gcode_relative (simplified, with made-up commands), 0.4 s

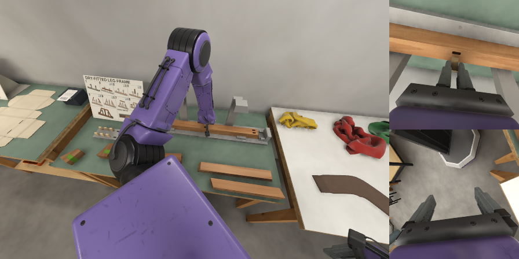R 323 -264 244, -38 4 -93, 88 34 -34, 94. L 481 432 99, 36 35 -87, -68 73 1, 18. Base. Head 52 54. Camera 95 58 750, 36 46 -81, 79 -62 0

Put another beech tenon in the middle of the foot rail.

T2 G91 G1 X0.1 Y-0.3 Z-10.0 A0.0 B0.0 C0.0 S0.0
